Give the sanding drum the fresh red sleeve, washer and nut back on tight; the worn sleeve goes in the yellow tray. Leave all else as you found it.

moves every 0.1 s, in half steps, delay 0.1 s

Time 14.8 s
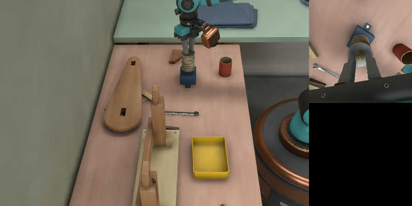C542 R524724574500600500578500563021

R500498500500508500500
R500498500500546500500
R503496499500588500500
R503496499500620500500
R503496499500632500500
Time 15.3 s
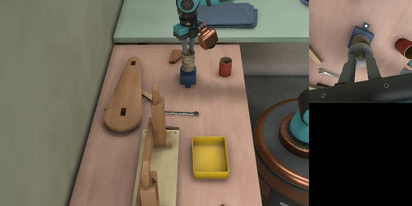C542 R524724574500600500589500545021

R503498499500636500500
R503498499499638502500
R503498499499638502500
R501498498500638500500
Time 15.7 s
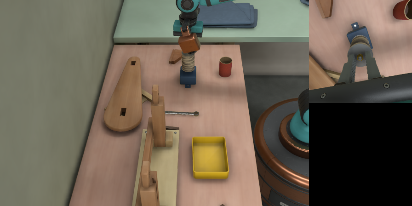C542 R524724574500600500595500469021

R501498498500638500500
R500498500500638500500
R503498499502638501500
R503498499502638501500
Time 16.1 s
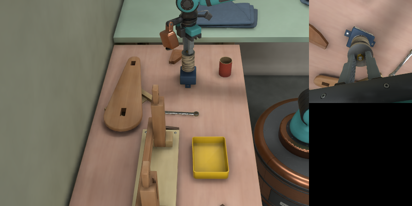C542 R524724574500600499544499410021

R503498499500638500500
R503498499500638500500
R503498499500638500500
R501498498500638500500
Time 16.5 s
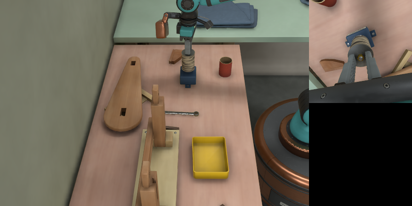C542 R524724574500600499465500406021

R501496498500638500500
R501496498500638500500
R502498501501638498500
R502498501501638498500
